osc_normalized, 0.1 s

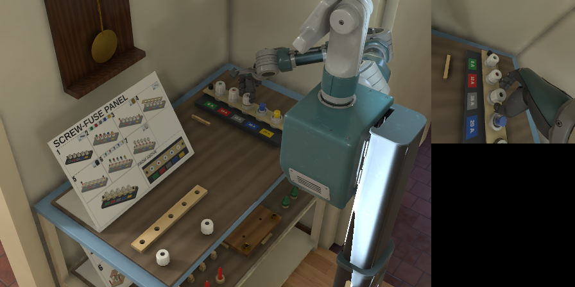R 533 -374 107, 0 -1 -100, 84 -54 0, 41, tips 15 19 124, 24 75 125, 7 75 125, -10 40 62, -21 39 56. Base. Camera -354 931 1309, 46 -58 -67, -79 -62 0

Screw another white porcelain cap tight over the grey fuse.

[-0.001, 0.000, 0.004, 0.006, 0.003, 0.241, 0.13, 0.000, 0.000, 0.000, 0.000, 0.000, 0.000, 0.000, 0.000, 0.000, 0.000, -0.001, 0.009, 0.000, 0.000, 0.000, 0.000, 0.000, 0.000]
